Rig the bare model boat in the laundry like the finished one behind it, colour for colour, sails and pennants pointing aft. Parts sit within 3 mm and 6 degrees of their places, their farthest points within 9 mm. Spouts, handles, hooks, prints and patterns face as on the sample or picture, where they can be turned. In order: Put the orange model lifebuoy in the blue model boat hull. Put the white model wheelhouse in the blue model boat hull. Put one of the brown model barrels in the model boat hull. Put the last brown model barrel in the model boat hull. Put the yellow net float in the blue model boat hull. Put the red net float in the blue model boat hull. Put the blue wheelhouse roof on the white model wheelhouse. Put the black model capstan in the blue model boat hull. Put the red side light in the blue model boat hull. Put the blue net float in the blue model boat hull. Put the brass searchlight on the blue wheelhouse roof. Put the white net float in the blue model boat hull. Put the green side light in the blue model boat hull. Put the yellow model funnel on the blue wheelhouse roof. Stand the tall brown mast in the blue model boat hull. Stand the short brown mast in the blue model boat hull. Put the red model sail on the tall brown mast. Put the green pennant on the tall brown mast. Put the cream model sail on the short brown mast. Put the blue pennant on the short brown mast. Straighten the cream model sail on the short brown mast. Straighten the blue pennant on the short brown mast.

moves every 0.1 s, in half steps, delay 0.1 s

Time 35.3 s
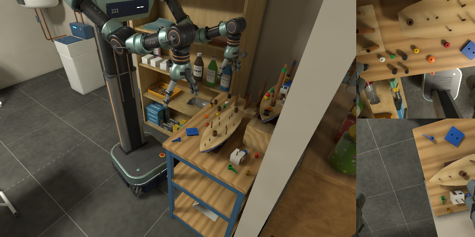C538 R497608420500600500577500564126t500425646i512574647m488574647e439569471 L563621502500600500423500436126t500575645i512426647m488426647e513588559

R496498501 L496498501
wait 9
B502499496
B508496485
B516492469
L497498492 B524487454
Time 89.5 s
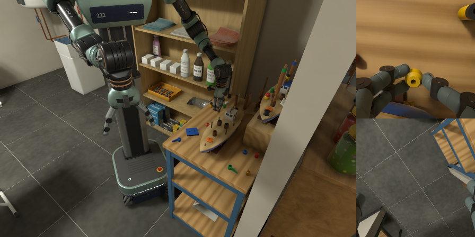C538 R455608378500600500593500537126t500425646i512574647m488574647e414569444 L557679503502600494560504580014t500516645i512485646m488485646e521582567

L468442419500492500500
L465452414501492502500
L464458409500492500500
L464458409500492500500
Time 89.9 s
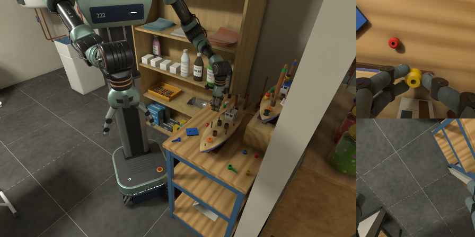C538 R455608378500600500593500537126t500425646i512574647m488574647e414569444 L550667485502600494555504583014t500516645i512485646m488485646e519586561

L462458411500490500500
L462460411500490500500
L467468420500492500500
L471476432500494500500
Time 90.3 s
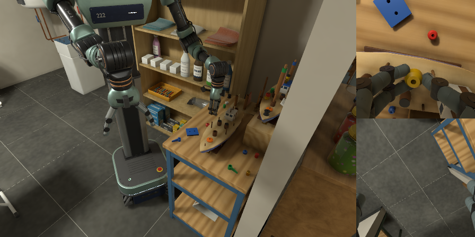C538 R455608378500600500593500537126t500425646i512574647m488574647e414569444 L544660468503600494550504586014t500516645i512485646m488485646e512594545

L477488450500496500500
L485498467500496500500
L492500483
hold
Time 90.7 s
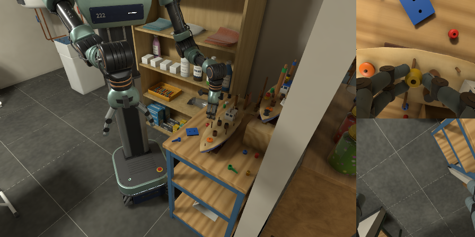C538 R455608378500600500593500537126t500425646i512574647m488574647e415569444 L539658456502600495547504588014t500516645i512485646m488485646e506597533

hold
L498506501
L498512501
L498516501
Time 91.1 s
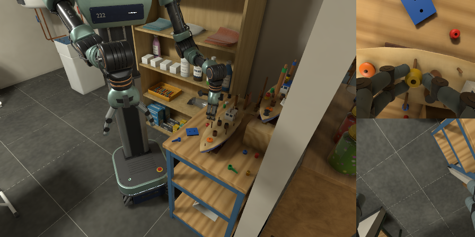C538 R455608378500600500593500537126t500425646i512574647m488574647e414569444 L539659456503600494547504588014t500516645i512485646m488485646e506597532

L497516502
L497518502497500500500
L497520502
L498522501
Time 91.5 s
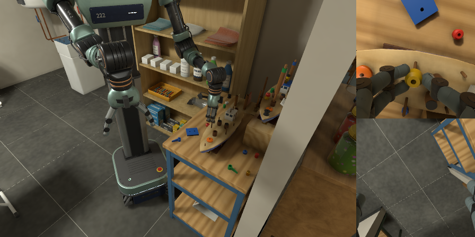C538 R455608378500600500593500537126t500425646i512574647m488574647e414569444 L539663456503600494547504588014t500516645i512485646m488485646e505597532

L498524501
L498528501
L498530501
L498526501
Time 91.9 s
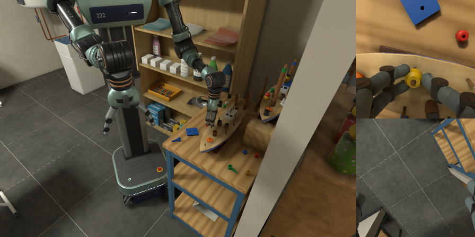C538 R455608378500600500593500537126t500425646i512574647m488574647e414569444 L539669456502600493547505588014t500516645i512485646m488485646e504598531

L497524502
hold
L498502501
L498500501
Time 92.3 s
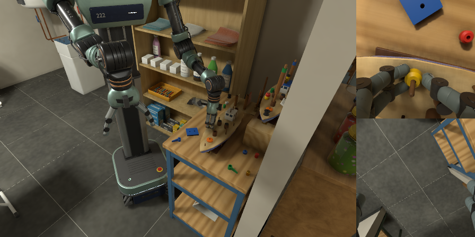C538 R455608378500600500593500537126t500425646i512574647m488574647e414569444 L539673456503600493547505588014t500515645i512485646m488485646e503598530

hold
Lt500493497i500506498m500506498
Lt500497499i500502499m500502499
L498498501t500501500i500499500m500499500
Lt500502500i500498500m500498500
Lt500503500i500497500m500497500
Lt500505500i500496500m500496500
L498496501t500514500i500489500m500489500
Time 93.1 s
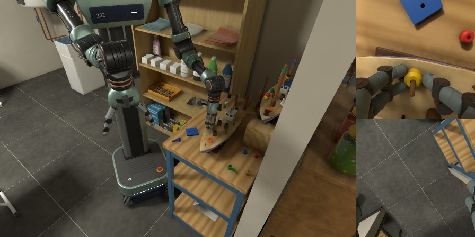C538 R455608378500600500593500537126t500425646i512574647m488574647e414569444 L539673456503600493547505588019t500518645i512482646m488482646e503598530

L497482502t500515500
L494468505t500512500
L480468520501500502500t500503500
L463482538t500499501
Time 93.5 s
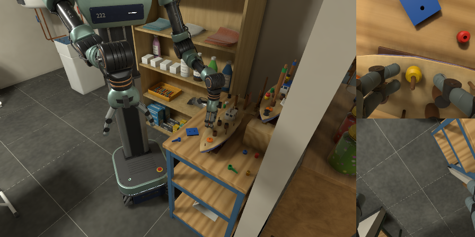C538 R455608378500600500593500537126t500425646i512574647m488574647e414569444 L539669457502600493547505588043t500532645i512472647m488472647e504598531

L455508557501502502500m500499500
L461534567502502503500
L489548571t500499500
L519548568502500503500
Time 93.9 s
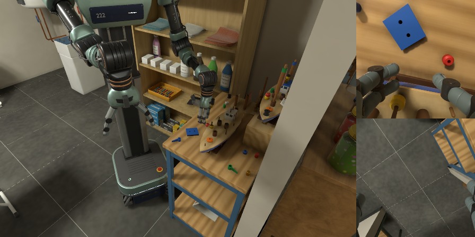C538 R455608378500600500593500537126t500425646i512574647m488574647e415569444 L531673469500600495547504588042t500531646i512471647m488471647e500599542

L536544561
L537538545500500503500
L527534532501500502500
L515524516
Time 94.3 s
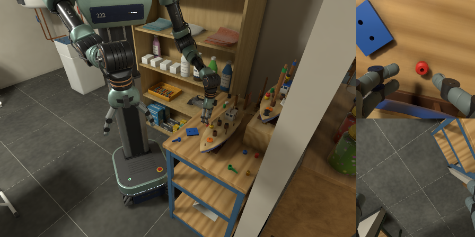C538 R455608378500600500593500537126t500425646i512574647m488574647e414569444 L537681479499600496547504588042t500530646i512471647m488471647e505596549

L505512506
hold
hold
hold
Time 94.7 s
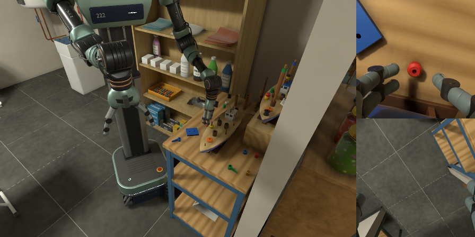C538 R455608378500600500593500537126t500425646i512574647m488574647e414569444 L539685481499600496547504588042t500530646i512471647m488471647e506596549

L497506502t500495500i500504500m500504500
L496516501i500505500m500505500
L494520499t500495500i500505500m500505500
L497518500500500500500t500495500i500505500m500505500
L497518500t500495500i500505500m500505500
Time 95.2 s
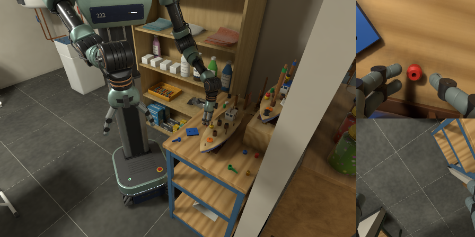C538 R455608378500600500593500537126t500425646i512574647m488574647e414569444 L539688481498600496547504588033t500526646i512475647m488475647e505596547

L498516501t500495500i500505500m500505500
Lt500495500i500505500m500505500
L498500501500500500500t500495500i500505500m500505500
Lt500495500i500505500m500505500
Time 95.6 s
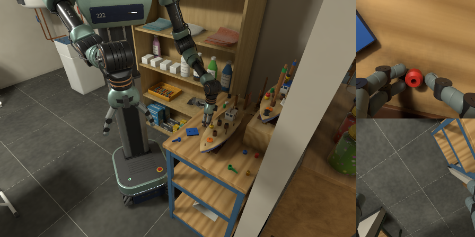C538 R455608378500600500593500537126t500425646i512574647m488574647e414569444 L539691481498600496547504588022t500520646i512481647m488481647e504597545

Lt500495500i500505500m500505500
Lt500497500i500505500m500505500
L498496501t500498499i500501499m500501499
L498482501t500494497i500504498m500504498
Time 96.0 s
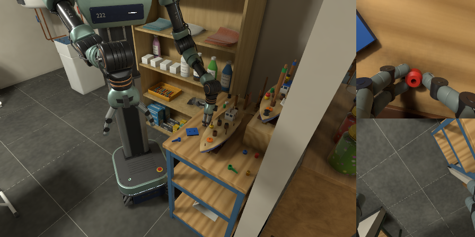C538 R455608378500600500593500537126t500425646i512574647m488574647e414569444 L539691481498600496547504588014t500516646i512485647m488485647e504597545

L497462500t500489495i500506497m500507497
L498438494500498500500t500488495i500508497m500508497
L499422488500496500500t500490496
L499410473500494500500
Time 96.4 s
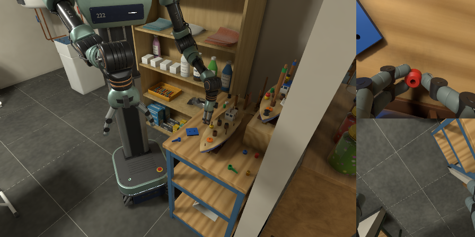C538 R455608378500600500593500537126t500425646i512574647m488574647e414569444 L539684481498600496547504588012t500514645i512486646m488485646e506596548

L497410457500492500500m500509497
L498416438500488500500
L498430428500486500500
L497444427500486500500
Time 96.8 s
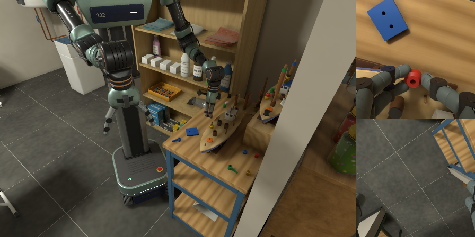C538 R455608378500600500593500537126t500425646i512574647m488574647e414569444 L539666472499600496541504591012t500514645i512486646m488485646e509595547

L496456432500486500500
L497476450500490500500
L497492467500494500500
L499498486
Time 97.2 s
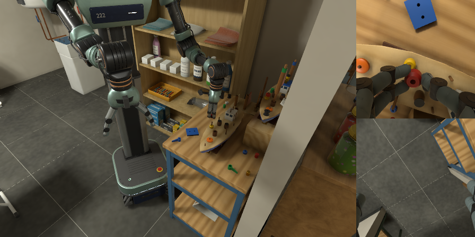C538 R455608378500600500593500537126t500425646i512574647m488574647e414569444 L539658458499600496532504595012t500514645i512486646m488485646e508596534

L498498497
hold
hold
L500506503497500500500
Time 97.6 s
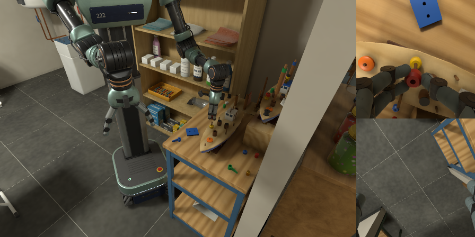C538 R455608378500600500593500537126t500425646i512574647m488574647e414569444 L539658456499600496531504595012t500514645i512486646m488485646e507596531

L500514503
L498518504497500500500
L497518502496500498500
L498518504
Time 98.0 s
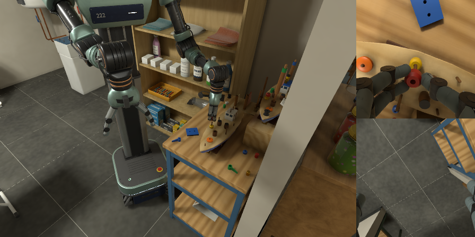C538 R455608378500600500593500537126t500425646i512574647m488574647e414569444 L539660456499600495531505595012t500514645i512486646m488485646e507597532

L497516502
L498518501
L498520501
L498520501
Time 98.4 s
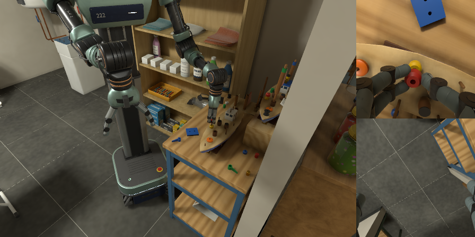C538 R455608378500600500593500537126t500425646i512574647m488574647e415569444 L539665456500600493531506595012t500514645i512486646m488485646e506597532

L498520501
L497512502
hold
hold
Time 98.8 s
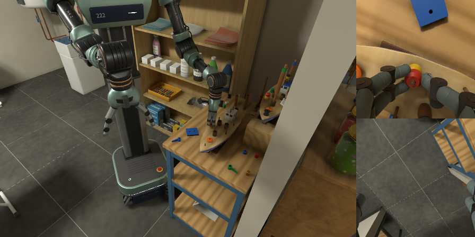C538 R455608378500600500593500537126t500425646i512574647m488574647e414569444 L539669456499600494531506595012t500514645i512486646m488485646e505597531

hold
L498500501t500495499i500504499m500504499
L498498501t500501500i500501500m500501500
Lt500501500i500498500m500498500
Lt500502500i500497500m500497500
Lt500503500i500496500m500496500
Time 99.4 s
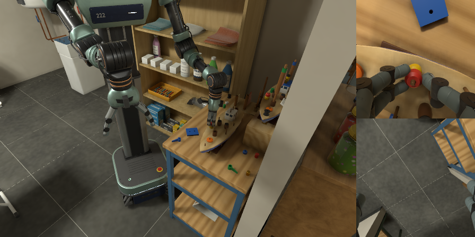C538 R455608378500600500593500537126t500425646i512574647m488574647e414569444 L539668456500600493531506595014t500516645i512485646m488484647e505597531

L497496502t500509500i500492500m500492500
L494482502500498500500t500517500i500484500m500484500
L489472506500494500500t500523500i500477500m500478500
L472484513503486500500t500522500i500477500m500478500
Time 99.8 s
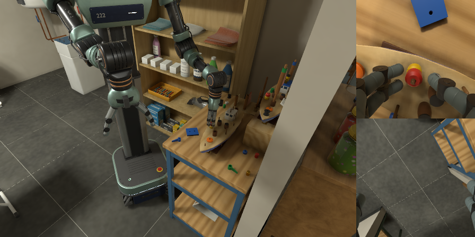C538 R455608378500600500593500537126t500425646i512574647m488574647e414569444 L539667456500600493530506595038t500528646i512474646m488473647e505597532

L454506522503478500500t500515500
L438524527504472502500
L433534531504468502500
L431546532503466500500
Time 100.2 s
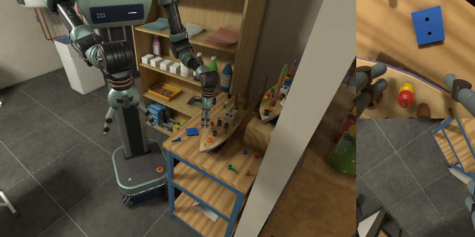C538 R455608378500600500593500537126t500425646i512574647m488574647e415569444 L529669461499600496514504599074t500546646i512455646m488455647e499599535

L433554531503466500500
L447558526503474500500
L463556518503482500500
L480546510
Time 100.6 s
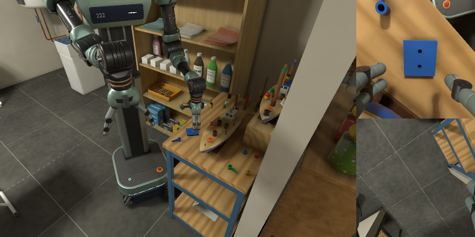C538 R455608378500600500593500537126t500425646i512574647m488574647e415569444 L517681467500600498493502600075t500547646i512454646m488455647e488601539

L490534503500496500500
L496518501
hold
hold
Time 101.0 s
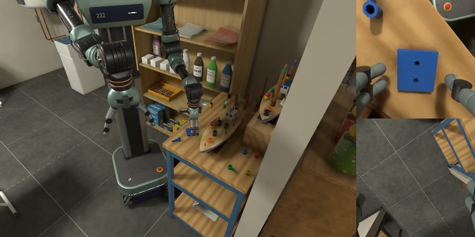C538 R455608378500600500593500537126t500425646i512574647m488574647e414569444 L515687467500600498489502599075t500547646i512454646m488455647e486601537

hold
L500504503
L500512503
L500516503
L498516501
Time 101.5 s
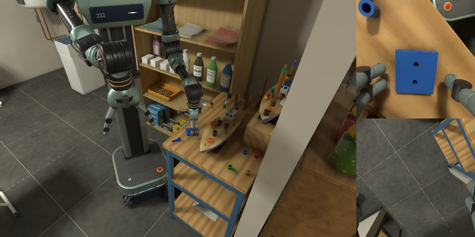C538 R455608378500600500593500537126t500425646i512574647m488574647e414569444 L515689467500600498489502599075t500547646i512454646m488455647e486601537

L498516501
L498512501
L498506501
hold
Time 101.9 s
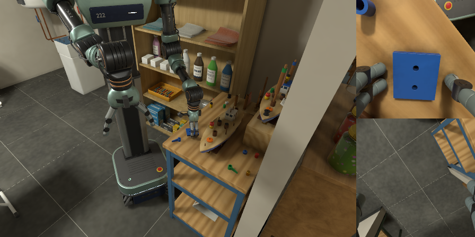C538 R455608378500600500593500537126t500425646i512574647m488574647e414569444 L515692468500600498489501599075t500547646i512454646m488455647e486601535

hold
L500502503499502498500
hold
Lm500499500
Lt500496500i500504500m500504500
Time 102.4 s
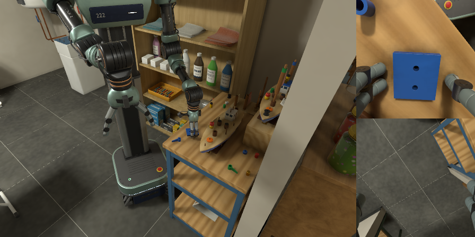C538 R454608378500600500593500537126t500425646i512574647m488574647e414569444 L515692467500600499490501599076t500547645i512454646m488455647e486601535

Lt500495500i500505500m500505500
Li500505500
Lt500495500i500505500m500505500
L498502501t500495500i500505500m500505500
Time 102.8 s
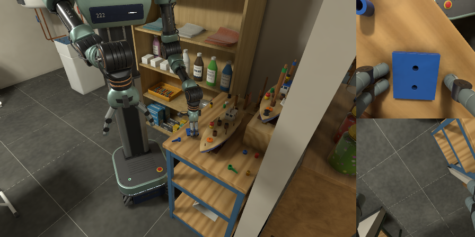C538 R455608378500600500593500537126t500425646i512574647m488574647e414569444 L515692468500600499490501600071t500546645i512458646m488457647e486601535

Lt500495500i500505500m500505500
Lt500499500i500505500m500505500
Li500505500m500505500
Li500505500m500505500
Li500505500m500505500
Li500505500m500505500
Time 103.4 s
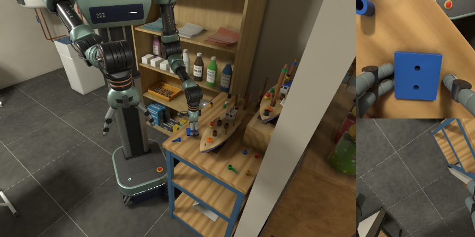C538 R455608378500600500593500537126t500425646i512574647m488574647e414569444 L515692467501600499490501600064t500545645i512465646m488463647e486601535

Li500505500m500505500
Li500505500m500505500
Li500505500m500505500
Li500505500m500505500
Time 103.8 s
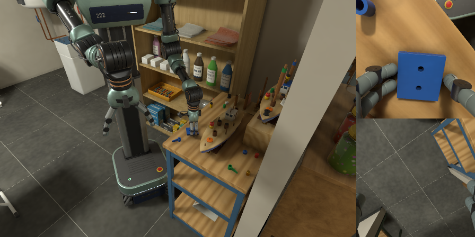C538 R455608378500600500593500537126t500425646i512574647m488574647e414569444 L515692467501600498490502600060t500545645i512469647m488467647e486601535

Li500505500m500505500
Lt500499500i500505500m500505500
Li500505500m500505500
L498502504t500496500i500502499m500502499
Lt500489499i500506498m500506498
Lt500482498i500510497m500510497
Lt500481498i500512497m500512497
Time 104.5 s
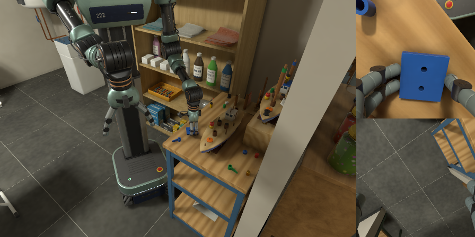C538 R455608378500600500593500537126t500425646i512574647m488574647e414569444 L515692467501600498490502600055t500545645i512474646m488473646e486601535

L498498501t500481498i500513497m500513497
L498484501
L502464503500498500500
L510440510500494500500
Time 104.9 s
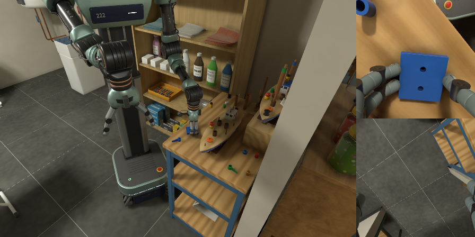C538 R455608378500600500593500537126t500425646i512574647m488574647e414569444 L515691468500600498490502600053t500543645i512474646m488473646e486601536

L522426519500488500500
L537422529500482500500
L555424539500474500500
L567434545500468500500
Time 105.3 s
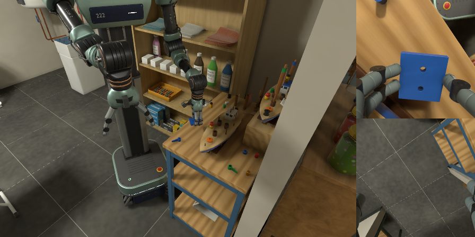C538 R454608378500600500593500537126t500425646i512574647m488574647e414569444 L521675472501600498480502598053t500543645i512474646m488473646e490600544

L575442546500466500500
L577446539501464502500
L579446528500464500500
L582446515500464500500
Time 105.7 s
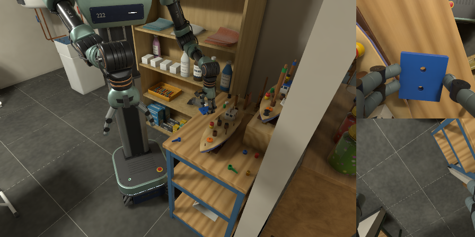C538 R455608378500600500593500537126t500425646i512574647m488574647e414569444 L537663480501600499456501590053t500543645i512474646m488473646e507594554

L584446504500464500500
L587446492500464500500
L583452484500466500500
L575462480500468500500
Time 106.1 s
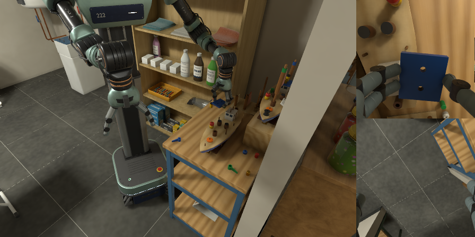C538 R455608378500600500593500537126t500425646i512574647m488574647e414569444 L556653480501600499435502576053t500543645i512474646m488473646e525585555

L567476482499472498500
L544496489499482498500
L525510496500490497500
L507510500502496499500
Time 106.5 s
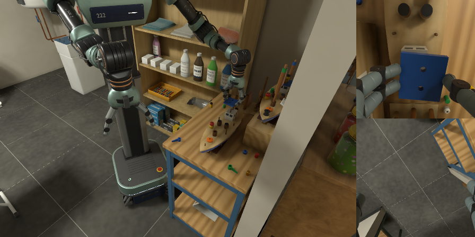C538 R455608378500600500593500537126t500425646i512574647m488574647e414569444 L568650477501600499422502563053t500543645i512474646m488473646e531581549

hold
hold
hold
L500506497497496500500
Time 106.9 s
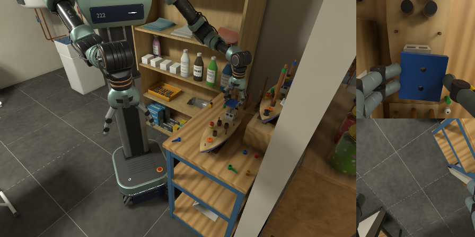C538 R455608378500600500593500537126t500425646i512574647m488574647e414569444 L569651477501600500422501562053t500543645i512474646m488473646e531582547

L502514493497492500500
L502518493500494500500
L502518496500496500500
L499518498
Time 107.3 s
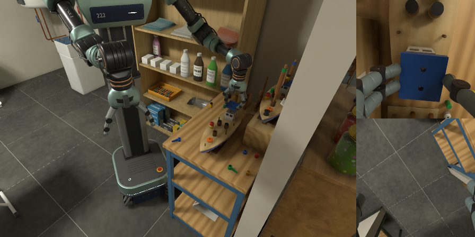C538 R455608378500600500593500537126t500425646i512574647m488574647e414569444 L570654475501600499419502559053t500543645i512474646m488473646e530583545

L496518501
L497520502
L498522501
L497524500
